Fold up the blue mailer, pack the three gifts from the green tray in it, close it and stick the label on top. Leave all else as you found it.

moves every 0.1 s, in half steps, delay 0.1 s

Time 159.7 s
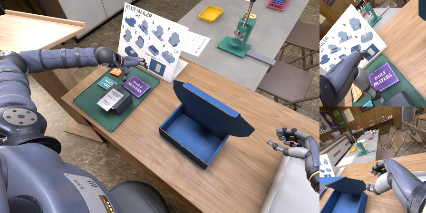C558 R589639306445557561574500567037t515521625i521573625m504573625r488573621l473575610e564629188 L460672403502600501433502426096t515529614i521379614m504378615r488377611l472384593e368607359

L496510508500496500500
hold
L500500500
hold
hold
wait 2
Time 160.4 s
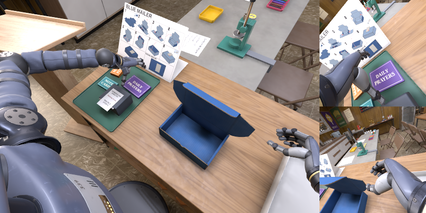C558 R589639306445557561574500567037t515521625i521573625m504573625r488573621l473575610e564629188 L459674405502600501435502424096t515529614i521378613m504378615r488377611l472383593e368607359

L500498500
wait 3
L504534506
L507568512e524526509
L508584510
L504576506
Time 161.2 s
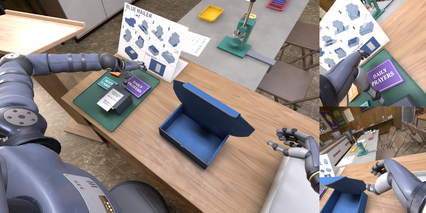C558 R588639306445557561574500567037t515521625i521573625m504573625r488573621l473575610e564629188 L460683406502600501435502424096t515529614i521378613m504378615r488377611l472383592e371610359

L500562498
L498542498
L500520500
L500508500
hold
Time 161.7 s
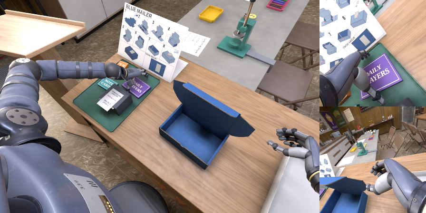C558 R589639306445557561574500567037t515521625i521573625m504573625r488573621l473575610e564629188 L460695407502600501435502424096t515529614i521378613m504378615r488377611l472383592e374616360

hold
Lt500496502i500503503m500503503r500504503l500505504
Lt500495503i500504504m500504504r500505504l500505505
Li500505504m500504504r500505504l500505504
Lt500497502i500507504m500505504r500505504l500507505
Li500507504m500506503r500506504l500504503
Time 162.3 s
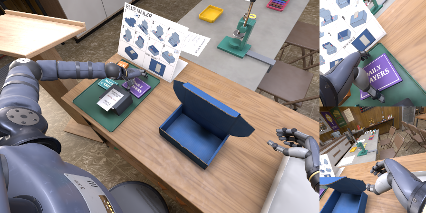C558 R589639306445557561574500567037t515521625i521573625m504573625r488573621l473575610e564629188 L460695407502600501435502424096t515525616i521382617m504381619r488382615l472389597e374616360

Lt500497501i500506503m500506503r500506504l500505503
Lt500497501i500505503m500506503r500507503l500505503
Lt500496502i500504503m500505503r500507503
Lt500496503i500504503m500505503r500506502l500502502
Li500506503m500505502r500504501
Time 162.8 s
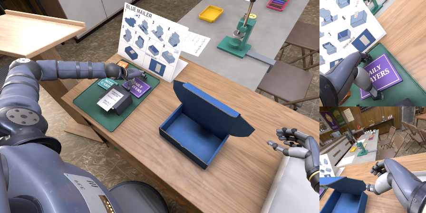C558 R589639306445557561574500567037t515521625i521573625m504573625r488573621l473575610e564629188 L460695407502600501435502424096t515520618i521390622m504389623r488391620l472396602e374616360

Lt500495503i500507502m500505501r500504501l500501501
Lt500494503i500506502m500505501r500506500l500504502
Lt500493503i500503501m500505501l500504502
Lt501499500i500506500m500506500r500505500
Lr500505500l500498499
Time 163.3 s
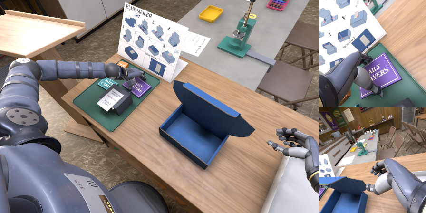C558 R589639306445557561574500567037t515521625i521573625m504573625r488573621l473575610e564629188 L460695407502600501435502424096t515514622i521398625m504398626r488400621l472401605e374616360

Li500501500m500504500r500506500
Li500497500m500505500r500505500
Lt500498501m500505500r499500500
Lm500505500r500499500l499497498
Lt499489504i500503500m500500501r500501500
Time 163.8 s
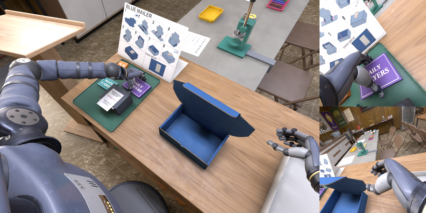C558 R589639306445557561574500567037t515521625i521573625m504573625r488573621l473575610e564629188 L460695407502600501435502424096t516517621i521399625m504404625r487404621l472398604e374616360

Lt499482505i500507501m500502500l500497498
Lt499477506i500510502m500505500r500503501l500497498
Lm500508500r500505501
hold
Lr500504501
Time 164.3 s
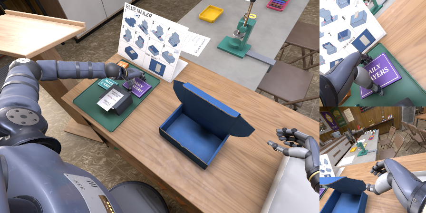C558 R589639306445557561574500567037t515521625i521573625m504573625r488573621l473575610e564629188 L460695407501600501435502424096t515513623i521402626m504402625r487403622l472394601e374616360

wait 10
Lt499481504r501503500
hold
hold
L500476500
L500446500
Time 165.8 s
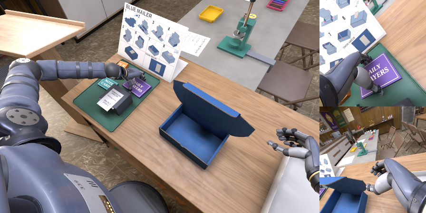C558 R589639306445557561574500567037t515521625i521573625m504573625r488573621l473575610e564629188 L460694406501600501435502424096t515513623i521402626m504402625r488402622l472394601e374616360

L500414502
L500400498
L507400488
L515418475t499483504i500509501m501508500r500504501
L530446451
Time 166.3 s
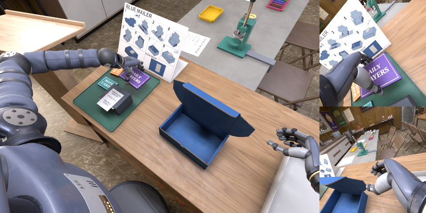C558 R588639306445557561574500567037t515521625i521573625m504573625r488573621l473575610e564629188 L462671404502600502435502424096t515513623i521402626m504402625r488402622l472394601e370607359

L543472430
L554490414
L556498409e541526516
Re502494498 L557500407
L559498407
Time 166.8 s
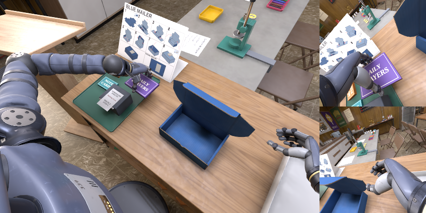C558 R589639306445557561574500567037t515521625i521573625m504573625r488573621l473575610e564629188 L474667385502600502435502424096t515514623i521403626m504403626r488403622l472394601e375611362

L559500405500500500500
L559500405
R500500500 L558500409
L562500413500498500500t500483504i499507501m500507500r500502500
L568500415
